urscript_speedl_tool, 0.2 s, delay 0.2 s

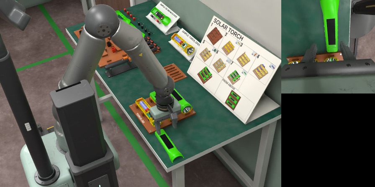R 4 1138 1078, 0 100 1, -91 0 -42, 60. Camera 1206, -6 66 75, 100 9 0

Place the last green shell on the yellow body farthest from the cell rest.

speedl(in_tool([0.028, 0.013, 0.029, 0.00, 0.00, 0.00]), a=5)
rq_move(116)
